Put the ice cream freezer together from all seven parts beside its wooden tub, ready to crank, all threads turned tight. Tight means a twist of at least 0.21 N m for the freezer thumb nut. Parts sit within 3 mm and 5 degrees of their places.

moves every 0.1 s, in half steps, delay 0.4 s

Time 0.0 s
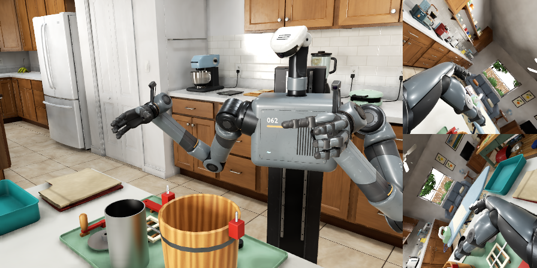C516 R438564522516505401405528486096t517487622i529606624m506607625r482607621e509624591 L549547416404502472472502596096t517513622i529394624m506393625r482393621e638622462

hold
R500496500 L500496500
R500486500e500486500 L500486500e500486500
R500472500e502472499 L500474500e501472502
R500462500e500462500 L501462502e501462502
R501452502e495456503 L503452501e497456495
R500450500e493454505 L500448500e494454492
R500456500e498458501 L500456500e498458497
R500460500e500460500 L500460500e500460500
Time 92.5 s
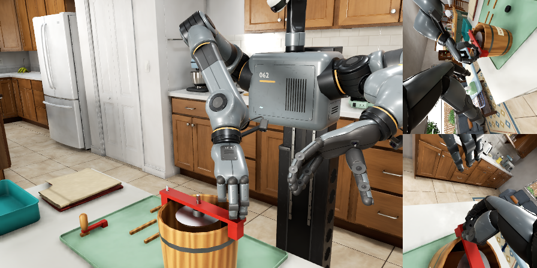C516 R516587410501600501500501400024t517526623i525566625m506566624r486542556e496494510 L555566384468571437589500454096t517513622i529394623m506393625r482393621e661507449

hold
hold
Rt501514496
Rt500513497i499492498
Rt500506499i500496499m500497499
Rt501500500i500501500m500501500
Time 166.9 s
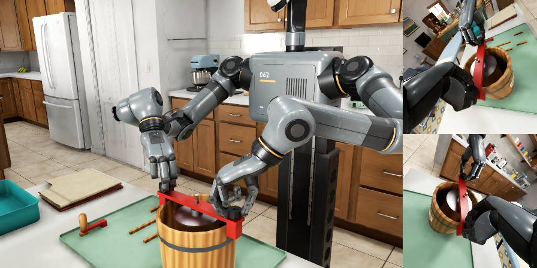C516 R474588448500600500533500405021t518529623i525565624m506568624r487542557e476576549 L515587409500600500599500486022t516471623i526431625m506434624r486457556e620557431

Rt500499500m500501500r500499500 L501498504500504500500t500501500
Rt500499500i500501500m500501500 Lt500501500i500498500m500499500
Rt500498500i500502500m500502500 Lt500501500i500498500m500498500
Rt500497500i500503500m500503500 L500500500t501502500i500496500m500497500
Rt499494500i501506500m500505500r500499504 Lt502505500m500495500r500502504
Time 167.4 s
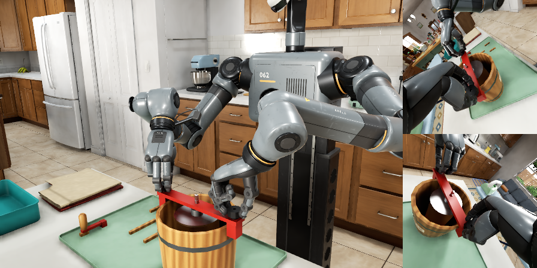C516 R474588447501600500488500401022t518529623i525565624m506569624r486543557e483583548 L515587409500600500582500442023t516472623i526431625m506433624r486457556e611555430

Ri501506500m500504500r500498506 Lt502506500i500499500m500497500r500501505
Rt499496500i500504500m500501500r500499507 Lt501503500r500501505
R500498500i500501500m500498500r500500506 Lr500501506
R500500500500470500500i500499500r500500504 L502500499500468500500
R500500500500424500500e487482485 L502500499501420497500r500501504
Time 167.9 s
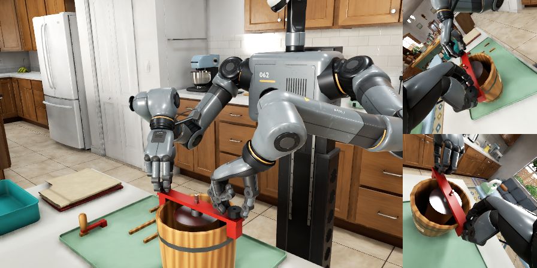C516 R474587448500600500487500401032t518524623i526571624m506574625r487542558e483583548 L515587410500600500581500442032t516477623i526426625m506429624r487458557e611555430

R500498500500398500500 L502500499501394497500m500499501
R501498502497394499500 L503500501499390498500e551520514
R498500501497394499500t500505500i500495500m500494500 L499500503500388500500t500495500i499506500m500505500
R497502499500392500500t500510500i499490500m500489500 L497500502500386500500t500489500i499511500m500511500
R499500498500390500500t500503500i500497500m500498500 L496502501499386498500t500497500i500502500m500502500
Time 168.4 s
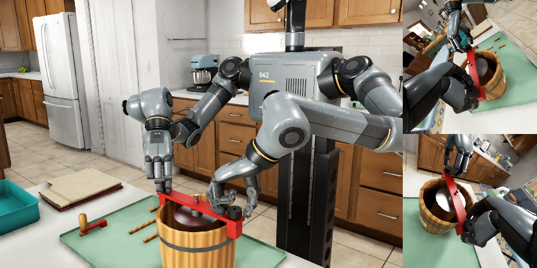C516 R474588448500600501504501400037t517520623i526574624m506574625r487540566e482581546 L515587409501600500591499458036t517480623i526427625m506427624r487460565e617556430

R502500499500388500500t500506499i500498500m500498499r500500499e489400427 L497502499499384498500t501491497i500504498m500503498r500500498
R500500500500414500500t500517495i500495498m500494496r500500497 L498502501499408498500t503480494i499507497m500506496r500500497
R496500498498462501500t501528491i499489497m500488495 L498500501499456498500t504473491i499511496m500510495
R501500497498504501500t501526491r500500497e491496508 L499498498499504498500t504475492m500508497r500500497
R503500498500538500500t501526491i499491497m500487495r500500497 L499498498499542498500t505473491i499512497m500510497r500500497
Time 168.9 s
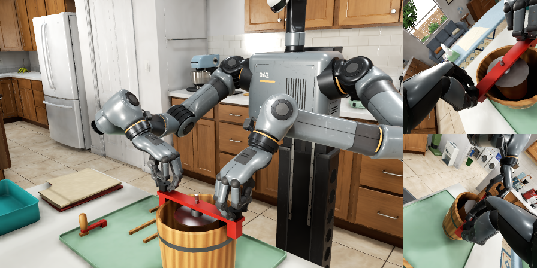C516 R474587448500600500592500462026t518525624i525567625m506567625r487540566e477565531 L515587410500600501574499567026t516475624i525432625m506434625r487460567e621563433

R503500498501560502500 L499498498498562501500r500500497
R502500496500564500500t500523492i499493498m500488496r500500497 L499498498499566503500i499513497r500500497
R501500497500564500500t500521493i500494498 L499498498500568500500r500500497
R501500497500566500500t500523492i500493498r500501497 L499500498500568500500
R499500498498566501500t501526491i499492498m500486495 L499500498499566503500t504475491i499514496r500499498
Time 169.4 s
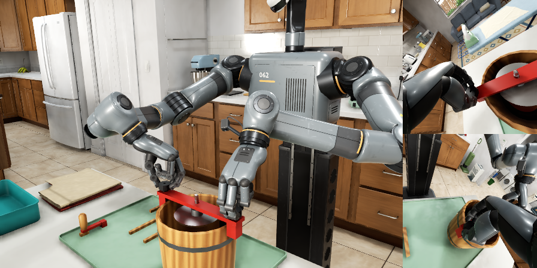C516 R473587448500600500599500487021t519528623i525563623m506567624r487540562e474556527 L515587410500600500553499585022t515473623i525433624m506435623r487460562e616565434

R499500498498564501500r500501498 L499498498499566503500
R498500497500564500500r500501499e501528540 L499498498500566500500
R499500498500564500500t501525491i499491497r500501499e510532532 L500500500500566500500r500499499
R497500499500564500500 L500498500501566502500t502478493i499513496m500508497
R497500499500564500500 L500498500501566502500t501484495i499510497m500505498r500499499
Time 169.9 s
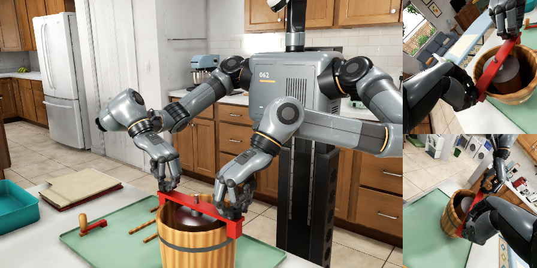C516 R474587448500600500574500432021t519528623i525563623m506567624r487541558e472567541 L515587410500600500593500537022t516473623i525433624m506435623r487460558e624560433

R497500502500560500500e505514518 L499500503498564501500t500483495i499512497m500506498r500499499
R498498501501554502500e527532501 L499500503498560501500t500484496i499511497
R498500501501548502500e568562473 L501498502500552500500
R498500504502530499500t501521493i499492498m500486495r500501499e563552471 L501498502500532500500
R496500505502512499500t500516495i500495498m500489496
